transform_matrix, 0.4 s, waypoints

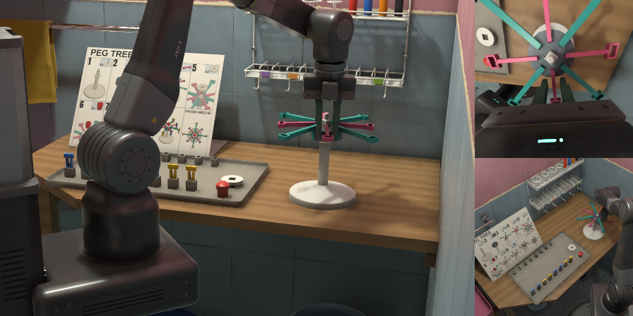R 553 53 183, 1 0 -100, 86 -50 1, 24. Base. Camera -300 -1207 609, 43 85 -31, 90 -45 1
matrix: 0.503 0.864 0.007 0.553 0.864 -0.503 0.002 0.053 0.006 0.005 -1.000 0.183; gripper: 0.024
base: 0.000 0.000 0.000

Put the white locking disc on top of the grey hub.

matrix: 0.500 0.866 0.005 0.548 0.866 -0.500 0.002 0.062 0.004 0.004 -1.000 0.216; gripper: 0.028
